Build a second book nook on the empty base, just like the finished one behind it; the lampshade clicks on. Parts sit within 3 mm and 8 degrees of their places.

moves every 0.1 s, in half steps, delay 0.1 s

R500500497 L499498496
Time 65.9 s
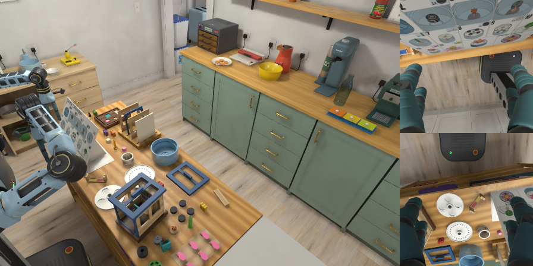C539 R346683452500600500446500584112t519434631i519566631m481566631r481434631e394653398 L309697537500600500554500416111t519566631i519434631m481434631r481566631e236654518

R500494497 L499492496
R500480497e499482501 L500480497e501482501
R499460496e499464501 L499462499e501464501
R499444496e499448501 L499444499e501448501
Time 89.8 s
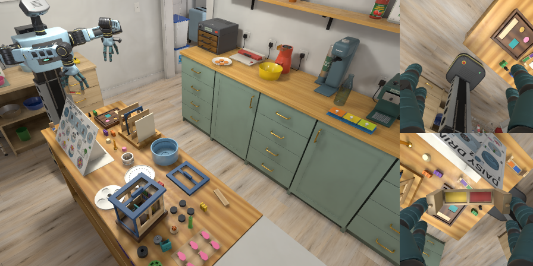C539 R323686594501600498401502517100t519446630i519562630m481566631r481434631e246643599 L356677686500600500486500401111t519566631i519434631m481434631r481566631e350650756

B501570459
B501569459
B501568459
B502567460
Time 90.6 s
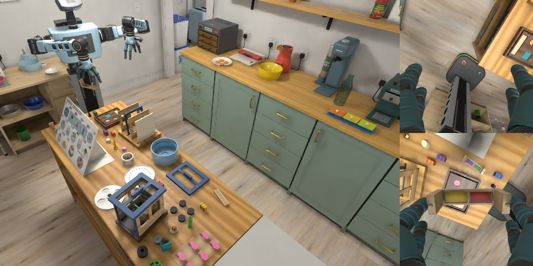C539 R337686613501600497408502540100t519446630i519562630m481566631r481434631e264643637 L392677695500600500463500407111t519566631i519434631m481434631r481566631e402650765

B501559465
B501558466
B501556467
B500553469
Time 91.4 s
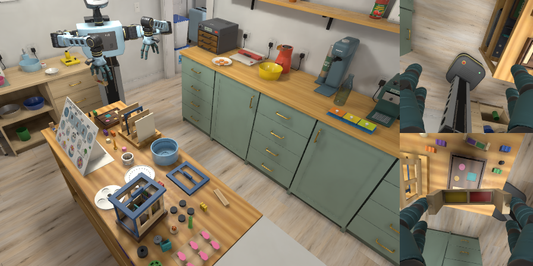C539 R353686626500600497418502557100t519446630i519562630m481566631r481434631e285643663 L421677696500600500446500416111t519566631i519434631m481434631r481566631e445650763

B500540476
B500537478
B500534480
B500531482
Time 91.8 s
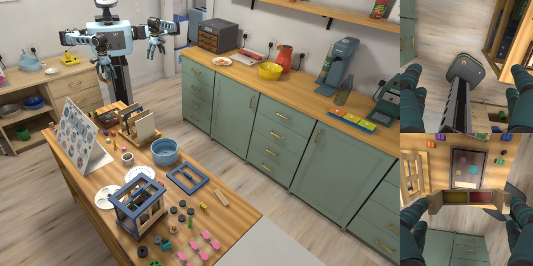C539 R359686631500600497422502562100t519446630i519562630m481566631r481434631e294643672 L432677695500600500440500420111t519566631i519434631m481434631r481566631e461650760

B500528483
B500525485
B500521488
B500518490
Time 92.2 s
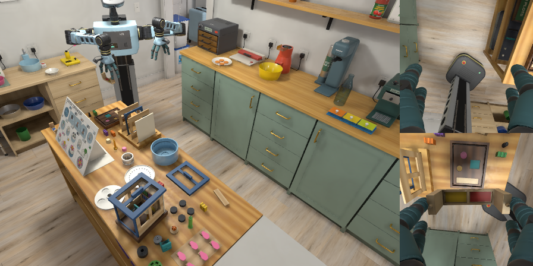C539 R363686633500600497425502566100t519446630i519562630m481566631r481434631e300643678 L440677694500600500436500423111t519566631i519434631m481434631r481566631e471650757

B500514491
B500511493
B500507496
B500504498
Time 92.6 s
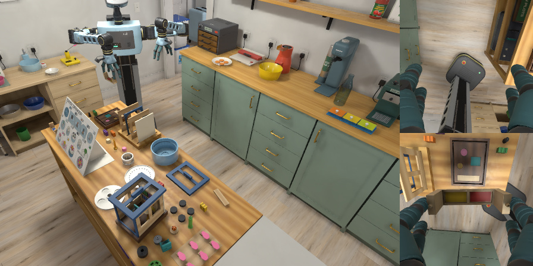C539 R366686634500600497427502568100t519446630i519562630m481566631r481434631e304643681 L444677693500600500434500425111t519566631i519434631m481434631r481566631e477650756

hold
hold
hold
R498524504
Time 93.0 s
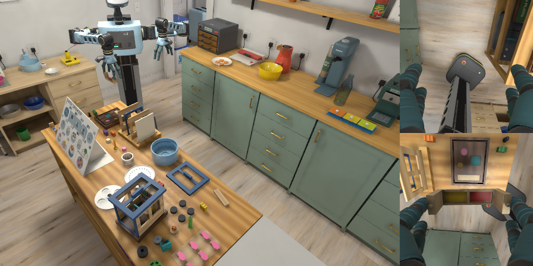C539 R366686634500600497427502568100t519446630i519562630m481566631r481434631e304643681 L444677693500600500434500425111t519566631i519434631m481434631r481566631e478650755

R500552504
R500592504
R502622505
R501646507500502500500
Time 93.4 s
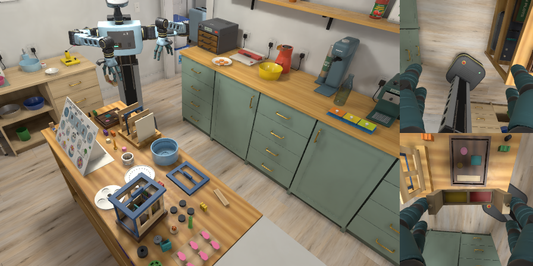C539 R366693635500600497427502568100t519446630i519562630m481566631r481434631e303646680 L444677693500600500434500425111t519566631i519434631m481434631r481566631e478650756

R501656507
R501660507498504499500
R503660508
R503656508
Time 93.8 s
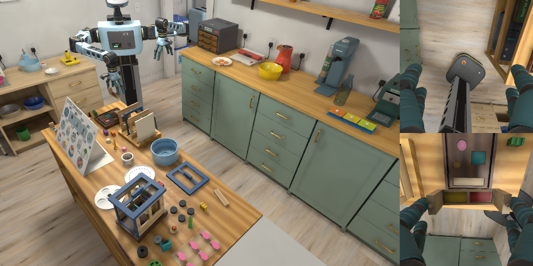C539 R367718635499600497428501569100t519446630i519562630m481566631r481434631e302657678 L444677693500600500434500425111t519566631i519434631m481434631r481566631e478650756

R501646507500502500500
R500620504
R500588504498502499500
R498550504
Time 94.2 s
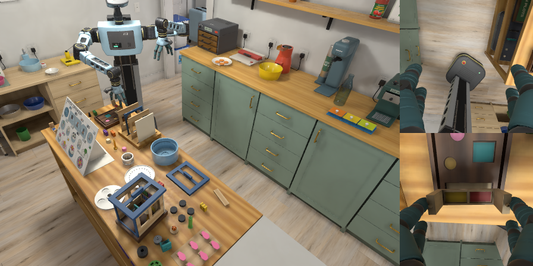C539 R367743636499600498429501570100t519446630i519562630m481566631r481434631e305669678 L444677693500600500434500425111t519566631i519434631m481434631r481566631e478650756

R498522504
hold
hold
hold
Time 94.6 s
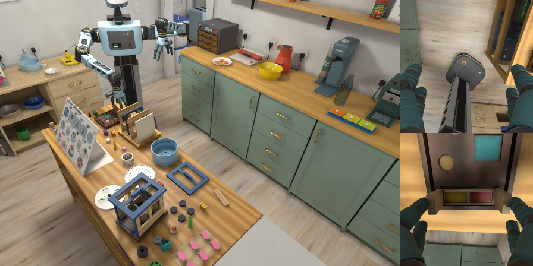C539 R367750636500600497429502571100t519446630i519562630m481566631r481434631e306672679 L444677693500600500434500425111t519566631i519434631m481434631r481566631e478650756

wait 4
R497502501500502500500
R497508501
R497510501
R496510503
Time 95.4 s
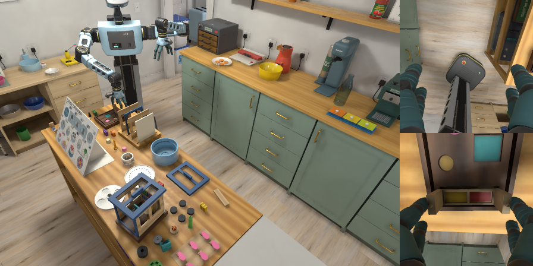C539 R368751636499600497430502571100t519446630i519562630m481566631r481434631e307673679 L444677693500600500434500425111t519566631i519434631m481434631r481566631e478650756

R496506503501500498500
R496504503
R496502503
R494502503
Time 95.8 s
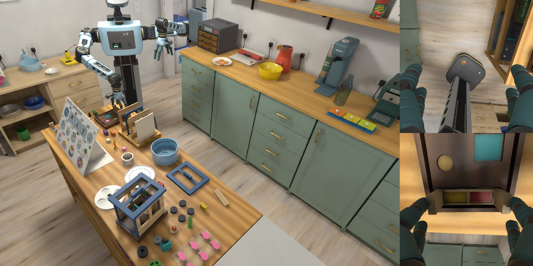C539 R367752636500600497430502571100t519446630i519562630m481566631r481434631e307674679 L444677693500600500434500425111t519566631i519434631m481434631r481566631e478650756

hold
R493500501
R496500500498500504500
R497502501497500505500
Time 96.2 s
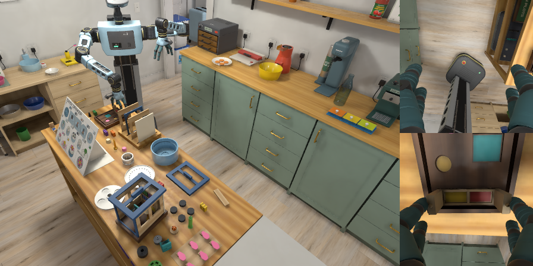C539 R367752636500600497430502571100t519446630i519562630m481566631r481434631e306674679 L444677693500600500434500425111t519566631i519434631m481434631r481566631e478650756

R503504504495500509500
R503504506494500508500
R503504506493500510500
R503504506493500510500
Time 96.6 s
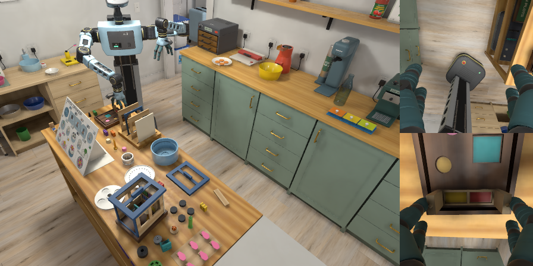C539 R367753636496600495430501571100t519446630i519562630m481566631r481434631e308674679 L444677693500600500434500425111t519566631i519434631m481434631r481566631e478650756

R502504505494500508500
R501504503
R499504502496500503500
R499502502
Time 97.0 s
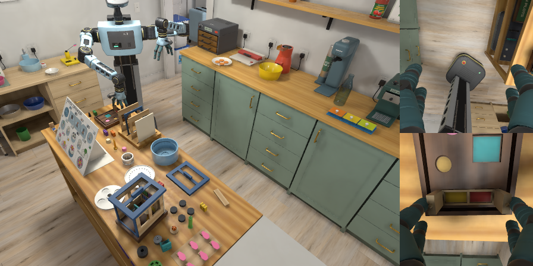C539 R368754637491599491430500571100t519446630i519562630m481566631r481434631e311674680 L444677693500600500434500425111t519566631i519434631m481434631r481566631e478650756

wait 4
Rt500500501i500493502
Rt500500501i500498501
Rt500499500i500501500
R497498501t500498500i500503500
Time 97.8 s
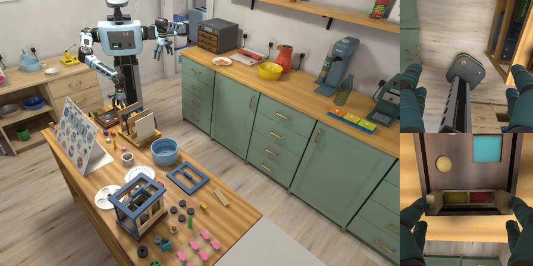C539 R368754637491599491430500571102t519444631i519563630m481566631r481434631e311674680 L444677693500600500434500425111t519566631i519434631m481434631r481566631e478650755

Rt500496499i500505500
R496496503t500489500
R496488503i500502501
R496476503t500494500i500499501
R499460502t500499500
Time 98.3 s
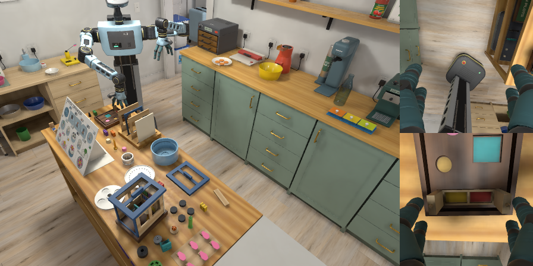C539 R368754637491599491430500571112t519435631i519568630m481566631r481434631e311673680 L444677693500600500434500425111t519566631i519434631m481434631r481566631e478650756

R499448502
R497458501
R496474503
hold
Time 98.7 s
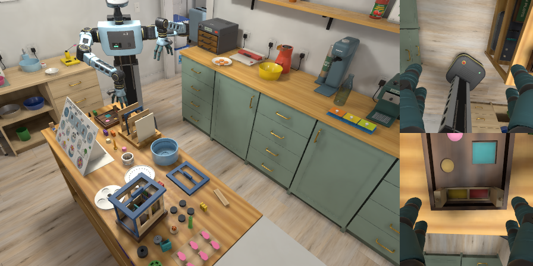C539 R368746636491599490430500571112t519434631i519567631m481566631r481434631e309669679 L444677693500600500434500425111t519566631i519434631m481434631r481566631e478650756

hold
hold
R486482497500512496500t500506501i500493501m500494500r500506500
R473460491500526491500t500513501i500487501m500488500r500512500
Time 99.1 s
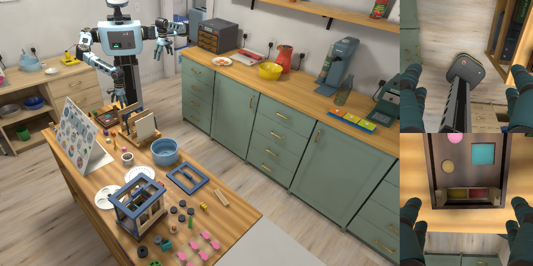C539 R368746637491599491430500571112t519434631i519566631m481566631r481434631e309669679 L444677693500600500434500425111t519566631i519434631m481434631r481566631e478650756

R451430481501546485500t500512500i500487500
R434406475504562479500t500510499i500489499m500489499r500511499e420452495 Le499500497
R423388470506576476500t500510499i500490499m500489499r500511499
R417380469509582473500t500511500i500489500m500489500r500511500
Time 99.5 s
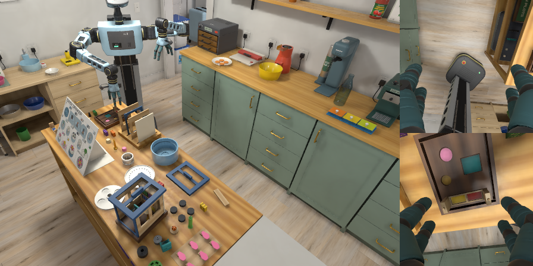C539 R360734633498600493451505587087t519448631i519552631m481552631r481448631e300665678 L444677693500600500434500425111t519566631i519434631m481434631r481566631e478650756

R420380468510582476500t500512500i500488500m500488500r500512500
R423386470512576477500t500512500i500487500m500487500r500513500
R439406475511562483500t500512500i500488500m500488500r500512500
R454430481509544487500t500512500i500488500m500488500r500512500
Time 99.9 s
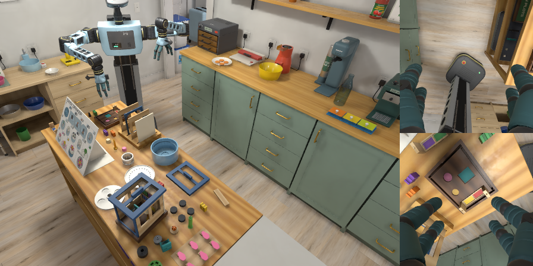C539 R348715628510599497496504600060t519463631i519539631m481539631r481461631e285657679 L444677693500600500434500425111t519566631i519434631m481434631r481566631e478650756

R472460488505526494500t500511500i500488500m500488500r500512500
R487480495504512497500t500507499i500489499m500489499r500511499
Rt500503500i500496500m500496500r500504500
Rt500507499i500490498m500490498r500510498
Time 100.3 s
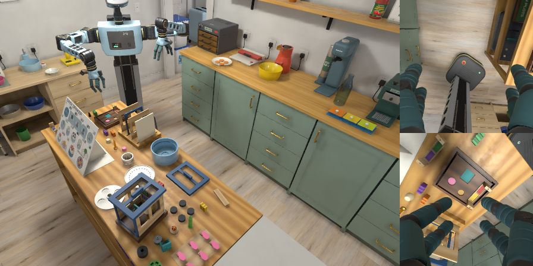C539 R343708626514599498511500599035t519474631i519526631m481526631r481474631e281654681 L444677693500600500434500425111t519566631i519434631m481434631r481566631e478650756

Rt500515496i500480494m500480494r500520494
Rt500499500i500501500m500501500r500499500
hold
Ri500511503m500511503r500489503
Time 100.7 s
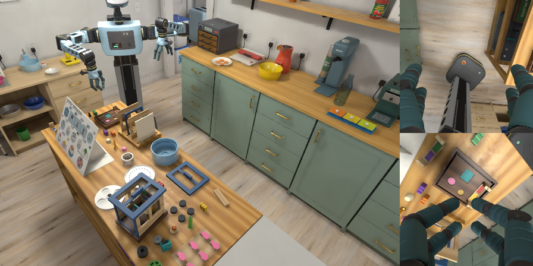C539 R343708626514599499511500599019t519481630i519516629m481517629r481483629e281654680 L444677693500600500434500425111t519566631i519434631m481434631r481566631e478650756

R498502504
hold
hold
hold
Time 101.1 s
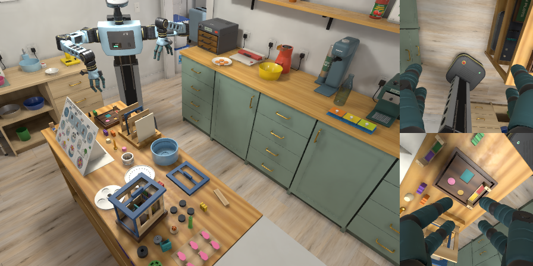C539 R343708626514599499511500599033t519475631i519525631m481525631r481475631e281654681 L444677693500600500434500425111t519566631i519434631m481434631r481566631e478650756

hold
R499498502 B502503496
B507513483
B514526466
B521538449
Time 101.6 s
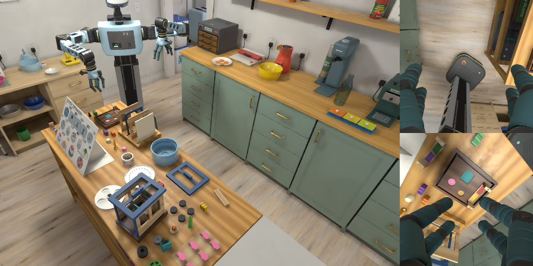C539 R342708626514599498513500599033t519475631i519525631m481525631r481475631e281654681 L444676691500600500432500426111t519566631i519434631m481434631r481566631e480650753

B526546439
B529551433
B530550433
B527546438
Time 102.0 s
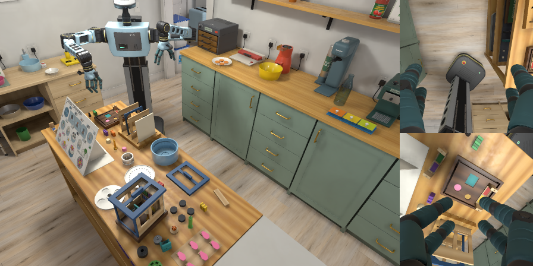C539 R338708623513599496529500596033t519475631i519525631m481525631r481475631e286654688 L449677670500600500421500439111t519566631i519434631m481434631r481566631e493650725

B521537449
B514526464
B507512483
B503504496
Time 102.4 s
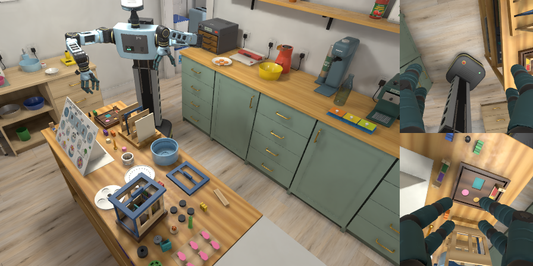C539 R333708620512599494544500590033t519475631i519525631m481525631r481475631e291654694 L450677650500600501413500451111t519566631i519434631m481434631r481566631e502650699

B503504501
B506509499
B510514498
B514519497
